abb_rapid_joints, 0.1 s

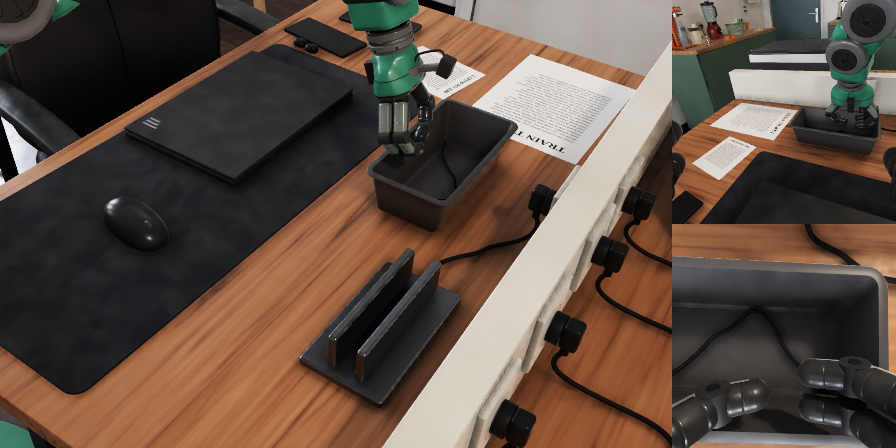R joints 28 22 -23 6 -5 26 165, 822 -256 84, 16 -34 -93, -85 -53 4, 16, tips 0 -17 129, 12 16 130, -12 16 131. L joints 11 5 7 36 -59 -19 90, 654 89 296, 77 -60 -22, -63 -76 -16, 126, tips 0 75 145, 12 -74 147, -12 -74 147. Camera 263 -937 683, 41 64 -65, 86 -50 5
T_ROB_R: MoveAbsJ [27.5,22.2,-22.7,6.1,-5.5,26.2,164.6], vmax, fine, tool0;
T_ROB_R: g_MoveTo 15.8;
T_ROB_R: Set_thumb [0.0,-17.0,129.2];
T_ROB_R: Set_index [11.5,16.0,130.5];
T_ROB_R: Set_middle [-11.5,15.8,130.5];
T_ROB_L: MoveAbsJ [11.1,5.4,6.8,36.0,-58.5,-18.6,89.9], vmax, fine, tool0;
T_ROB_L: g_MoveTo 126.1;
T_ROB_L: Set_thumb [0.0,75.1,145.4];
T_ROB_L: Set_index [11.5,-74.1,146.5];
T_ROB_L: Set_middle [-11.5,-74.1,146.5];

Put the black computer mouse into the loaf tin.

T_ROB_R: MoveAbsJ [27.9,20.8,-22.8,6.4,-2.2,26.9,162.9], vmax, fine, tool0;
T_ROB_R: g_MoveTo 16.0;
T_ROB_R: Set_thumb [0.0,-17.5,129.5];
T_ROB_R: Set_index [11.5,16.7,130.6];
T_ROB_R: Set_middle [-11.5,16.5,130.4];
